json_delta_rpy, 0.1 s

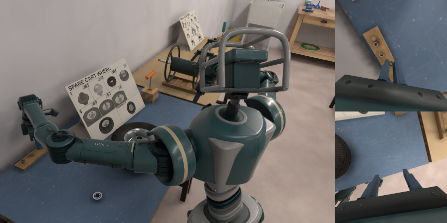R 392 -199 206, 31 3 -95, 49 -86 14, 64. L 547 509 62, 0 1 -100, -100 8 0, 12. Base. Camera -394 574 844, 66 -50 -56, -55 -83 10

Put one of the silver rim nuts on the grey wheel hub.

{"left": {"position": {"x": -10.2, "y": -17.6, "z": 8.3}, "rotation": {"roll": 0.1, "pitch": 0.0, "yaw": 2.2}, "grip": 0.00}}
